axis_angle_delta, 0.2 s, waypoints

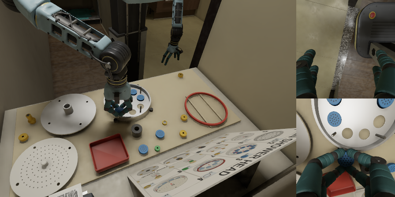R 395 -354 882, 0 -1 -100, 53 85 0, 2, tips 19 -8 129, 19 10 129, -19 7 128, -19 -8 129. L 0 310 640, 0 0 -100, 0 -100 0, 112, tips 19 66 131, 19 -66 131, -19 -66 131, -19 66 131. Base. Camera 743 -527 1358, -52 45 -73, 59 80 8

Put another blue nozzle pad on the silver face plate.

right position: -1.5 9.7 0.3; rotation: 0.03 0.00 -1.00 19.0; gripper: 0.0; thumb: 0.0 0.2 0.0; index: 0.0 -0.4 -0.1; middle: 0.0 -0.2 0.0; ring: 0.0 0.4 -0.1
left position: 0.0 0.1 0.0
base: 0.0 0.0 0.0
